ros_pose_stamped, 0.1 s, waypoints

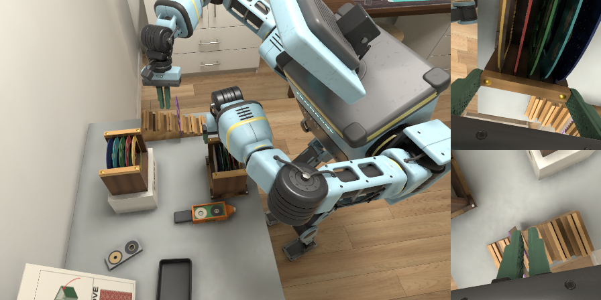R 522 -289 190, 14 27 -95, 89 -46 0, 8. L 386 -128 130, -5 -20 -98, 96 -28 1, 103. Base. Camera 637 399 860, -26 -53 -81, -91 42 1
right_pose: {position: {x: 0.5215, y: -0.2893, z: 0.1898}, orientation: {x: -0.845, y: -0.512, z: -0.132, w: 0.082}}
right_gripper: {position: 0.0078}
left_pose: {position: {x: 0.3858, y: -0.1282, z: 0.1304}, orientation: {x: 0.796, y: 0.595, z: -0.081, w: 0.067}}
left_gripper: {position: 0.1034}
base: {forward: 0.0000, left: 0.0000, turn_left: 0.000}

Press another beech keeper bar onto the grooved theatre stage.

right_pose: {position: {x: 0.5222, y: -0.2887, z: 0.1888}, orientation: {x: -0.845, y: -0.511, z: -0.131, w: 0.082}}
right_gripper: {position: 0.0084}
left_pose: {position: {x: 0.3859, y: -0.1281, z: 0.1201}, orientation: {x: 0.795, y: 0.597, z: -0.083, w: 0.067}}
left_gripper: {position: 0.0900}
base: {forward: 0.0003, left: -0.0001, turn_left: 0.000}
